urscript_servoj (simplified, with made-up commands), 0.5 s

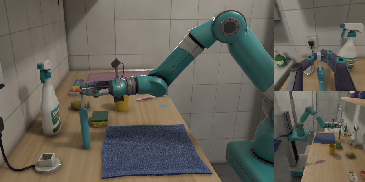R joints 17 32 108 -14 -60 125, 647 -89 202, 99 10 -5, 10 -100 0, 5, tips 0 -10 121, 10 9 123, -10 9 123. Torso joints 537. Camera 550 626 443, -8 -94 -32, -100 9 0
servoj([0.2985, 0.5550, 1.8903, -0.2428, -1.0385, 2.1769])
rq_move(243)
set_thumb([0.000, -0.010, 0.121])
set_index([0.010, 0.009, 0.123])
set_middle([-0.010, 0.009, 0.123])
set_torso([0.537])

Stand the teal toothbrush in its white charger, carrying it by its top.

servoj([0.2475, 0.4949, 1.7873, -0.3108, -0.8491, 2.1911])
rq_move(255)
set_thumb([0.000, 0.000, 0.117])
set_index([0.010, 0.002, 0.120])
set_middle([-0.010, 0.002, 0.120])
